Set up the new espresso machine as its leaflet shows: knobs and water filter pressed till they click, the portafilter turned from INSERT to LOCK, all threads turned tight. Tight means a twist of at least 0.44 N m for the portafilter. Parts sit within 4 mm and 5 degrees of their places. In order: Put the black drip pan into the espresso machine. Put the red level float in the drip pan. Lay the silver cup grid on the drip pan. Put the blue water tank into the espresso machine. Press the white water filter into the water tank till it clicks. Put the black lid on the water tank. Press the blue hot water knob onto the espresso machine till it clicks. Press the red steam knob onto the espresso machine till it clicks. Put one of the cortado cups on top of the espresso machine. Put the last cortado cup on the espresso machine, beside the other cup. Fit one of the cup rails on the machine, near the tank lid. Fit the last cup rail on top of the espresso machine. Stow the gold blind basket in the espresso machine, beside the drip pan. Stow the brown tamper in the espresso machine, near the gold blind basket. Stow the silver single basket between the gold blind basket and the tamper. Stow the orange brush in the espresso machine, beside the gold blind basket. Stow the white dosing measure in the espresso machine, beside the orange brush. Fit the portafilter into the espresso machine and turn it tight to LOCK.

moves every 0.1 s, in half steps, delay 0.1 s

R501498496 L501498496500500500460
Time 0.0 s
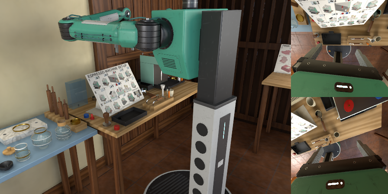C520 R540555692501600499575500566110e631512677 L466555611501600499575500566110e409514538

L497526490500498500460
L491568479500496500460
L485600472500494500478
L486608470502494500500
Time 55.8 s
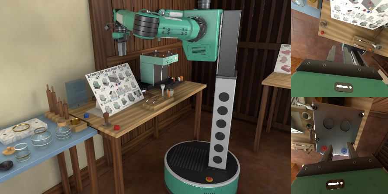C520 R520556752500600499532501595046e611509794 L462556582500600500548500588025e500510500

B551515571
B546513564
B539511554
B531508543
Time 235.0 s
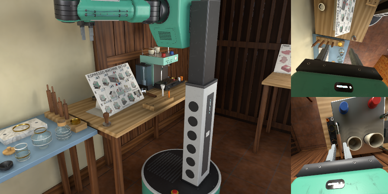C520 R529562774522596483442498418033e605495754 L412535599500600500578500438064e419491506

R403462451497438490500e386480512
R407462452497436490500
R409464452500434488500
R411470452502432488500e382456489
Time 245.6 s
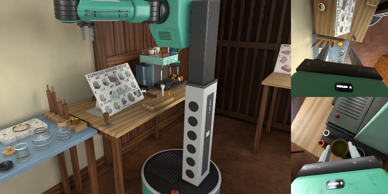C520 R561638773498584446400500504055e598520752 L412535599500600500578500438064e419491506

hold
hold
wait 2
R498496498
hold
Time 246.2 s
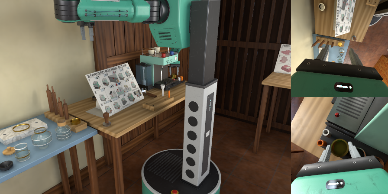C520 R561638773498585447400500504055e598520752 L412535599500600500578500438064e419491506

hold
hold
R501500496
R501502494
R501506492500500502500
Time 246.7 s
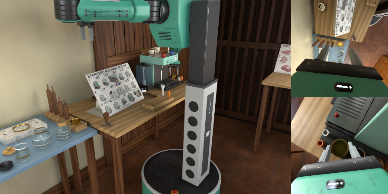C520 R561638772498585447400501504055e598520752 L412535599500600500578500438064e419491506

R501508494
R501508496
R500506498
R500508498
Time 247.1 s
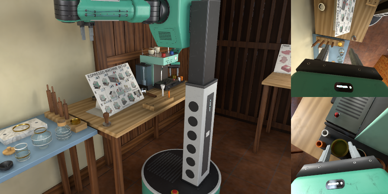C520 R561640772498584446400500504055e598522752 L412535599500600500578500438064e419491506

R500508498
R500508498
R502508498
R502510496
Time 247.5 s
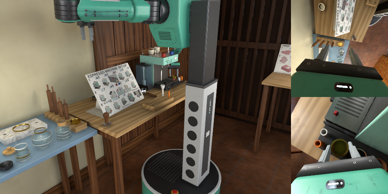C520 R561641772498584447400500504055e597523752 L412535599500600500578500438064e419491506

hold
R500496498500500500500
R500490500
hold
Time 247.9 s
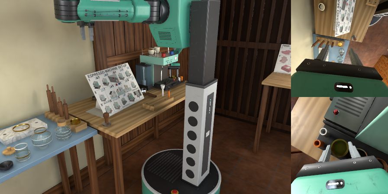C520 R561642772497584447400499504055e597524752 L412535599500600500578500438064e419491506

hold
hold
hold
R502498496500500500511
R503498494
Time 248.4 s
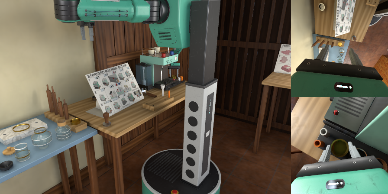C520 R561642772497584447400499504066e597524752 L412535599500600500578500438064e419491506

hold
hold
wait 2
R500494500
R501484506
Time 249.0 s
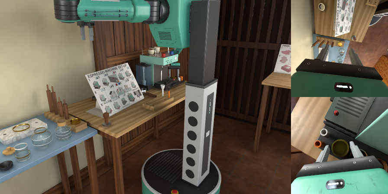C520 R561642771497584447400499504066e597523752 L412535599500600500578500438064e419491506

R502472514
R503458525
R503452527
R502468518
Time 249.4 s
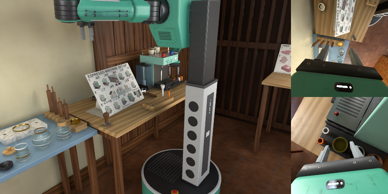C520 R561635775497585447400499504066e598521752 L412535599500600500578500438064e419491506

R501488504
hold
hold
R506450501502500500486
R511404505
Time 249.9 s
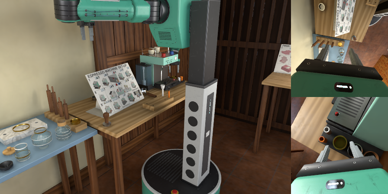C520 R561633777497584446400499504066e599519753 L412535599500600500578500438064e419491506

R515380506
R516382504
R514382504e552446491
R513384506
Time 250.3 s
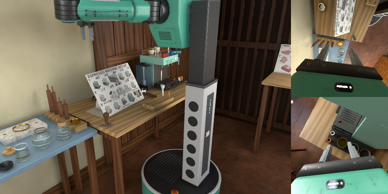C520 R564612778497585448400499504052e612506752 L412535599500600500578500438064e419491506

R513382506
R514382502
R509382495
R502384484500498498500
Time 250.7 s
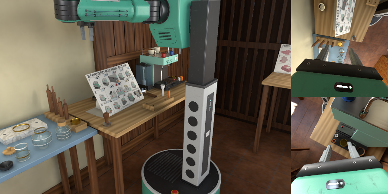C520 R566588780497585447400499504052e624497748 L412535599500600500578500438064e419491506

R490390468
R476400451500500500500
R461422430502500500500
R450444415
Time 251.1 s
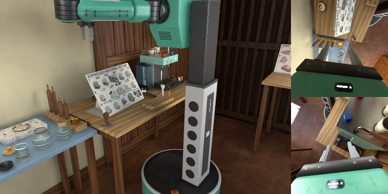C520 R563563773497586448400499504052e635495742 L412535599500600500578500438064e419491506

R442470406502500498500
R438490403502500500500
R436504403502500500500
R436510403502500500500e476490515 Le500500502
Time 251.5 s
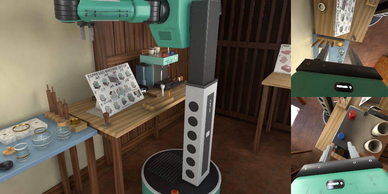C520 R551558754498587451400500504052e635495742 L412535599500600500578500438064e419491506

R436514403504500501500e467490518
R436514403e459490521
R438516401502502500500e450494526
R438514403502502500500e440488529
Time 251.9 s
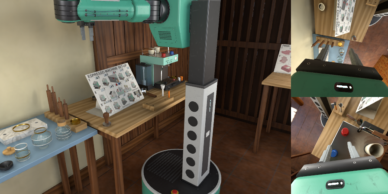C520 R538561734498588453400500504052e628493746 L412535599500600500578500438064e419492506

R438514403502500500500e431490532
R436514405504500502500e419490532
R436516405
R436514403502500500500
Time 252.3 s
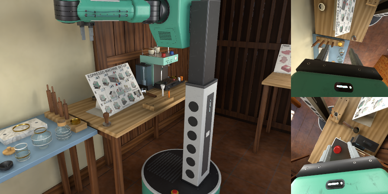C520 R526564716499589455400500504052e617491751 L412535599500600500578500438064e419492506

R436516401502500500500
R436514403504500501500e380494521
R436514403e373494514
R438514403504500501500e370494507
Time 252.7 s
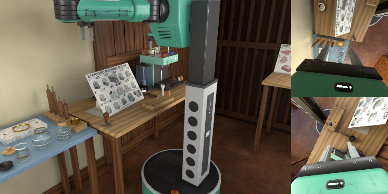C520 R513568696499590457400501504052e595490756 L412535599500600500578500438064e419491506

R438514403e365504497
R438514405504502502500e365502487
R438516405
R438514403502500500500
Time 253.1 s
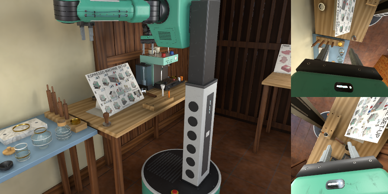C520 R498571674498592461400500505052e560490754 L412535599500600500578500438064e419492506

R438514403502500500500
R438514405504500501500
R439514408e380508442
R440514406504500501500
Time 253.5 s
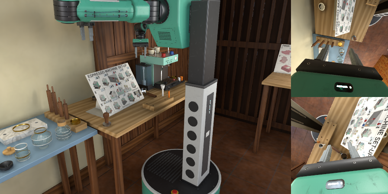C520 R486574657499593463400501504052e539492747 L412535598500600500578500438064e419492506

R440514406
R440514406504502502500
R439514409504502502500
R439514408504500501500
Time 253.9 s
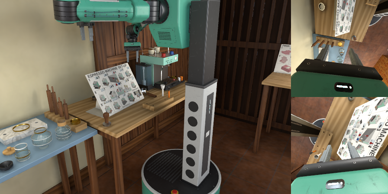C520 R471578634499594466400500505052e512495728 L412535598500600500578500438064e419492506

R441516408504500501500
R443518408504500501500e428518404
R443520408506500501500
R445522410506502501500
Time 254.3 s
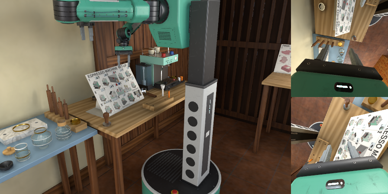C520 R458582614500595469400501505052e496499707 L412535598500600500578500438064e419492506

R454524419508502501500
R466524437508500501500
R482514465506500501500
R497504490
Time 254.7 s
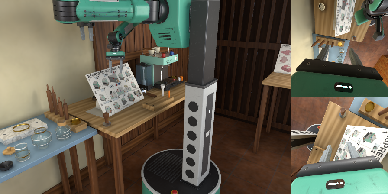C520 R449587600500596474400501505052e489502693 L412535598500600500578500438064e419492507

hold
R504498502
B500500501
B503502510
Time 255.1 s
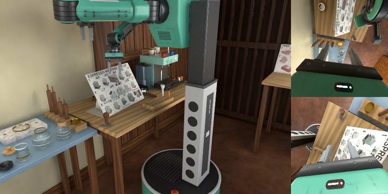C520 R449587598499597475400501505052e488502691 L412535599500600500578500438064e419492507

B507507525
B511512542
B514515556
B516517564
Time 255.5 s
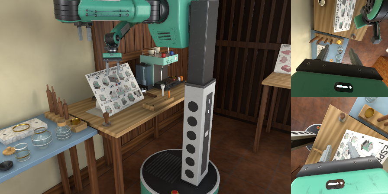C520 R444587588501597474400501496052e473503681 L408535585500600500584500445064e424492491

B517518566
B516517562
B513514551
B509509536
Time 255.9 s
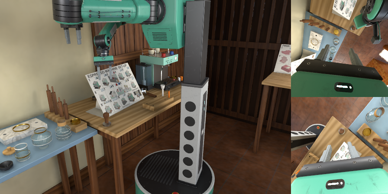C520 R438587568506597475402501480052e454502668 L402536559500600500591500460064e433492472

B505504519
hold
hold
hold
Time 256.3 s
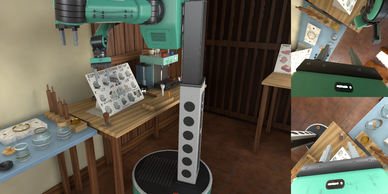C520 R437587560507597476404501473052e446502661 L402535549500600500594500466064e438492464

hold
hold
hold
hold
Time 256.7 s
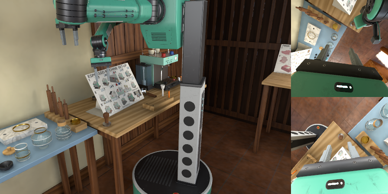C520 R437587560507597476404501473052e446503660 L402535549500600500594500466064e438492464

hold
R504500502 L504500502
R502510500e501516496 L502510500e500514500
R502526498e501530496 L502526498e500528500
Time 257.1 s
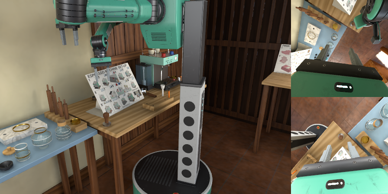C520 R437588560507597476404501474052e446503661 L402536549500600500594500466064e438493464

R502542500e501542496 L504542501e500538500
R502544502e500544498 L504544502e500540500
R504542502e500546498 L504540502e500542502
R504540502e500546498 L504540502e500544500
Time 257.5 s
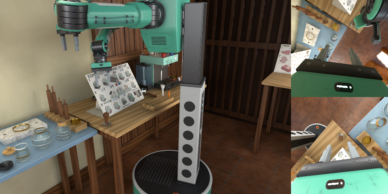C520 R437597560507597476404501473052e446512660 L402545549500600500594500466064e438501464

R504538501e500544498 L504538501e500542500
R502536500e500542498 L502536500e500540500
R502538500e500544498 L502538500e498542502
R502536500e500542498 L504536502e498540502
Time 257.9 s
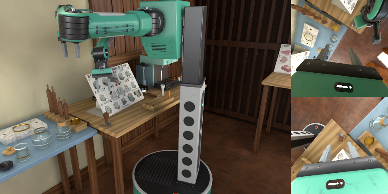C520 R437604560507597476404501473052e446519660 L402552549500600500594500466064e438507464

R502534502e500540498 L504534502e498536502
R504528502e500534500 L504526502e500532502
R504516502e500524502 L504516501e500530502
Le498516504
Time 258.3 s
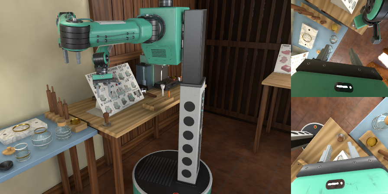C520 R437612560507597476404501474052e446526660 L402560549500600500594500466064e438515464

hold
hold
hold
R508534499
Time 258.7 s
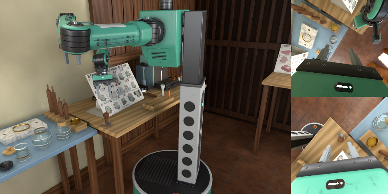C520 R437612560507597476404501474052e446527661 L402560549500600500594500466064e438517464

R510564497
R511566493498500502500
R507548493e507548491
R507526495e506538497
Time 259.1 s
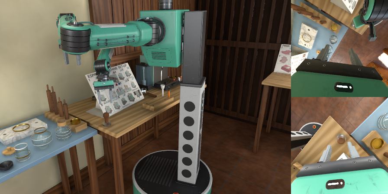C520 R438622560507597475404500473052e447533659 L402560549500600500594500466064e438517464

hold
hold
hold
hold
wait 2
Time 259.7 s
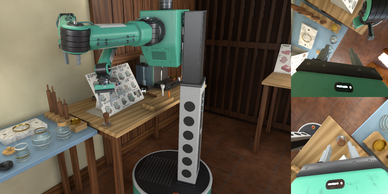C520 R439626559507597475404500473052e448538658 L402560549500600500594500466064e438517464

R502500502
hold
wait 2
R498516500e506530499
R494536499e512556498
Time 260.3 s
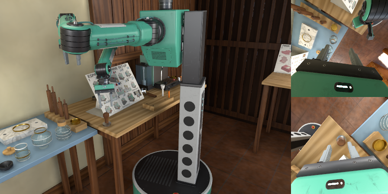C520 R439626559507597475404500473052e448538659 L402560549500600500594500466064e438517464

R497548496e515560494
R499544494500500500500e515556490
R503536492e515550490
R505528495e513542492
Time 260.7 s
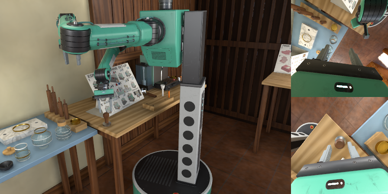C520 R438635558507597475404500473052e450549658 L402560549500600500594500466064e438517464

R502522496e511534489
R504518497e511530491
R502510498e509520495
hold
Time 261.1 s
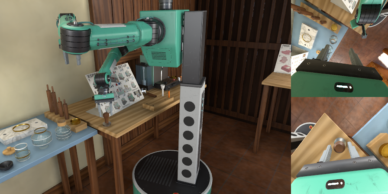C520 R438640557507597475404500473052e453557657 L402560549500600500594500466064e438517464

R502498500
hold
R502498500500500500460
R502498500500500500460
R502498500500500500460
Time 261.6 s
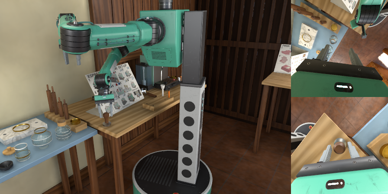C520 R438641556507597475404500473042e453557656 L402560549500600500594500466064e438517464

R502498502500500500465
hold
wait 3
R504474501
R504446502
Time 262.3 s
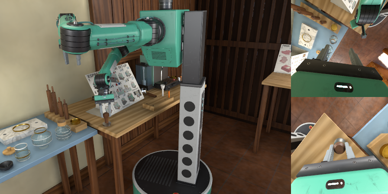C520 R438641557507597475404500473035e453557656 L402560549500600500594500466064e438517464

R502418512
R503406527
R501396536
R503392543
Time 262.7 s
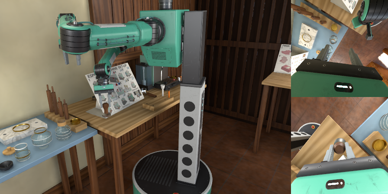C520 R438621561507597475404500473035e450546664 L402560549500600500594500466064e438517464

R503390543
R502390545
R504392545500498500500
R504392545
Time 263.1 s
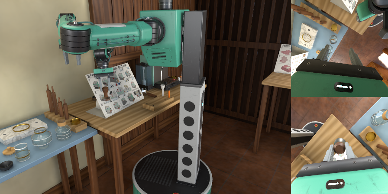C520 R438599570507597475404500473035e448534675 L402560549500600500594500466064e438517464

R504392545e502436545
R502394545500500500500
R502392545
R504392547
